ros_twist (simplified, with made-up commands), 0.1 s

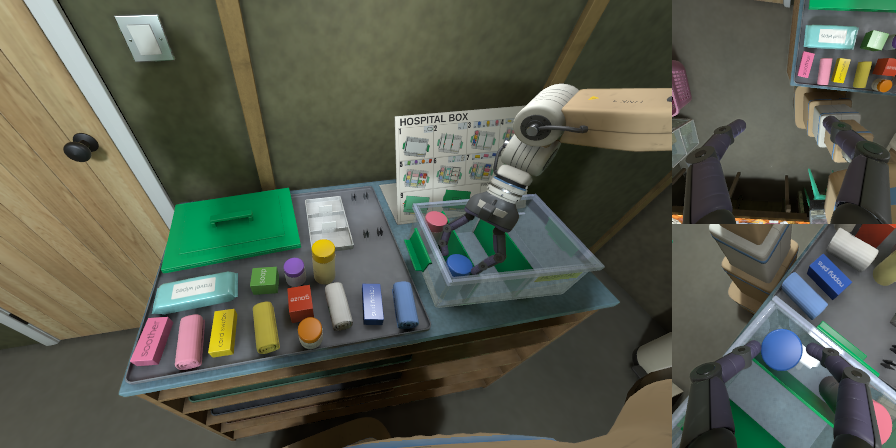R 349 -384 127, -21 42 -88, 90 44 -1, 53, tips 0 -35 146, 0 34 146. L 368 350 384, 0 0 -100, 0 -100 0, 91, tips 0 54 146, 0 -53 147. Base. Head -18 46. Camera 97 -26 599, 66 -21 -72, -31 -95 0

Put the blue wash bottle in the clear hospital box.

right_twist: {linear: {x: 0.003, y: 0.020, z: 0.091}, angular: {x: 0.00, y: 0.00, z: 0.00}}
right_gripper: {position: 0.053}
right_thumb: {thumb_x: 0.000, thumb_y: 0.000, thumb_z: 0.000}
right_index: {index_x: 0.000, index_y: 0.000, index_z: 0.000}
left_twist: {linear: {x: 0.000, y: 0.000, z: 0.000}, angular: {x: 0.00, y: 0.00, z: 0.00}}
left_gripper: {position: 0.092}
left_thumb: {thumb_x: 0.000, thumb_y: 0.000, thumb_z: 0.000}
left_index: {index_x: 0.000, index_y: 0.000, index_z: 0.000}
cmd_vel: {linear: {x: 0.000, y: 0.000}, angular: {z: 0.00}}
head: {pan: 0.00, tilt: 0.00}
